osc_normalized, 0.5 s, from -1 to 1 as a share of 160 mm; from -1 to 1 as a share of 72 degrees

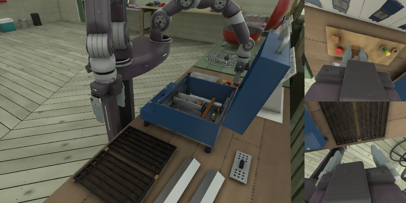R 198 -395 217, 0 1 -100, 0 -100 -1, 94. L 499 371 77, 1 0 -100, 4 -100 0, 24. Base. Camera 582 -745 594, -44 70 -56, 85 53 0

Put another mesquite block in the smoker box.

[-0.001, -0.003, -0.001, 0.000, 0.000, 0.000, -1.00, -0.202, -0.598, 0.371, 0.001, 0.000, -0.006, 1.00, 0.000, 0.000, 0.000]
